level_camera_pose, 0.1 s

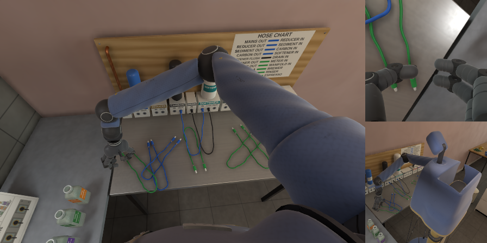R -331 818 381, -14 99 -8, -83 -16 -53, 25, tips 0 -25 158, 15 23 160, -15 23 160. Base. Head -9 51. Camera 884, 0 78 62, 100 0 0
R417704345486599492417484447025t500500500i500500500m500500500 B500500500 E500500

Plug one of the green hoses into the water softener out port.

R416705352491600497419491443022t500503499i500497499m500498499
